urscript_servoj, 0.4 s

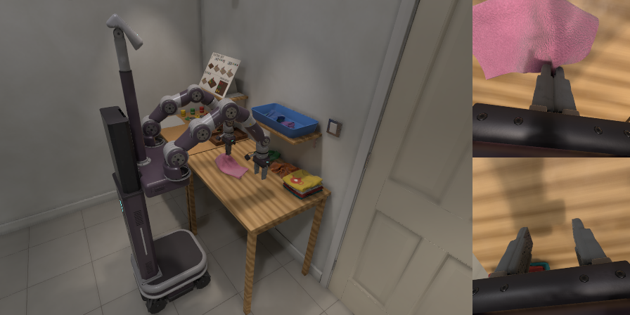R joints 11 49 -3 94 1 39 -11, 514 -272 118, 1 1 -100, -1 100 1, 56. L joints -15 44 13 83 1 40 15, 507 67 101, -1 -1 -100, -2 100 -1, 4. Torso joints 679. Base. Camera -288 -1237 951, 48 72 -50, 84 -54 2
servoj([0.1836, 0.8619, -0.0554, 1.6459, 0.0090, 0.6825, -0.1986]) # right
rq_move(104) # right
servoj([-0.2622, 0.7734, 0.2227, 1.4557, 0.0130, 0.6934, 0.2672]) # left
rq_move(243) # left
set_torso([0.679])
set_base([0.000, 0.000, 0.0000])

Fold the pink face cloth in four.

servoj([-0.1993, 0.8605, 0.2417, 1.4045, -0.0012, 0.6395, 0.2890]) # left
rq_move(255) # left
